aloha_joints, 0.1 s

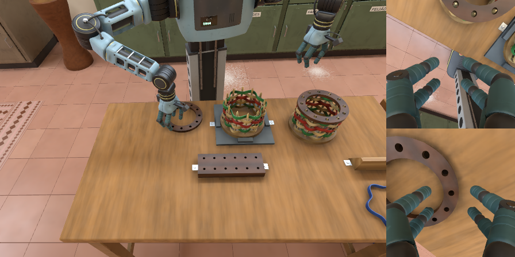R joints 90 69 -114 125 -105 70 -78, 366 -259 48, 0 0 -100, 72 -69 0, 54, tips 18 -35 131, 19 35 131, -19 35 131, -19 -36 131. L joints 108 90 -99 136 -84 96 -27, 331 311 213, 0 0 -100, 29 -96 0, 32, tips 19 24 131, 19 -24 131, -19 -24 131, -19 24 131. Torso joints 725. Base. Camera 1014 -265 742, -64 9 -76, 20 98 -5
[1.892, 1.569, -1.735, 2.368, -1.458, 1.674, -0.473, 0.28, 0.019, 0.024, 0.131, 0.019, -0.024, 0.131, -0.019, -0.024, 0.131, -0.019, 0.024, 0.131, 1.565, 1.211, -1.997, 2.175, -1.830, 1.222, -1.367, 0.49, 0.018, -0.035, 0.131, 0.019, 0.035, 0.131, -0.019, 0.035, 0.131, -0.019, -0.036, 0.131, 0.725, 0.000, 0.000, 0.000]

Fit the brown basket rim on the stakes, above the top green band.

[1.892, 1.569, -1.735, 2.368, -1.458, 1.674, -0.473, 0.28, 0.019, 0.024, 0.131, 0.019, -0.024, 0.131, -0.019, -0.025, 0.130, -0.019, 0.024, 0.131, 1.554, 1.203, -2.003, 2.170, -1.843, 1.210, -1.360, 0.43, 0.018, -0.030, 0.131, 0.019, 0.030, 0.131, -0.019, 0.030, 0.131, -0.019, -0.031, 0.131, 0.725, 0.000, 0.000, 0.000]
